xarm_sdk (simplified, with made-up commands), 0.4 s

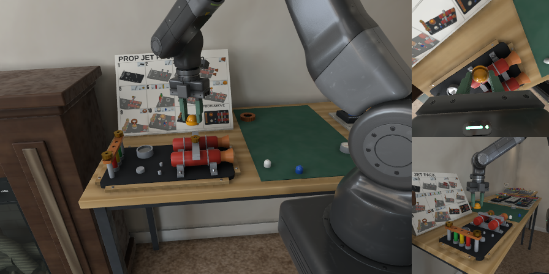R 525 273 912, 0 -1 -100, -55 -84 1, 39. Camera -235 312 1229, 89 -9 -45, -13 -99 -4
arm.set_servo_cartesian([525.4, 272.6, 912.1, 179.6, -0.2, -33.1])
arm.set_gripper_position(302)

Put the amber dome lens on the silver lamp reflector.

arm.set_servo_cartesian([512.1, 366.5, 893.8, 180.0, -0.1, -33.8])
arm.set_gripper_position(1)
